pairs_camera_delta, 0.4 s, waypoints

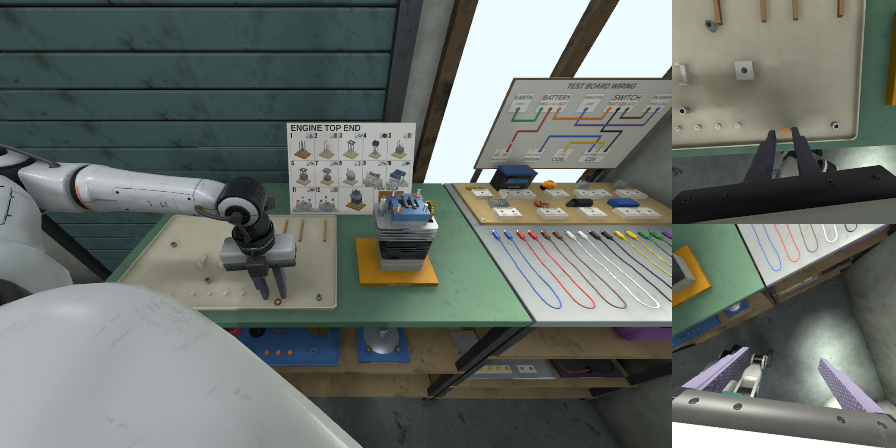R 438 138 157, 0 74 67, 83 38 -42, 128. L -143 158 519, 0 75 67, 100 -6 6, 29. Base. Head 34 42. Camera 506, 0 -74 -67

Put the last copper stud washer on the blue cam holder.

R: position x=+0 y=+0 z=+0 | L: position x=+1 y=+20 z=+18 rotation rx=+0.2 ry=+0.0 rz=-0.2 | base forward=+0 left=+0 turn_left=+0.0
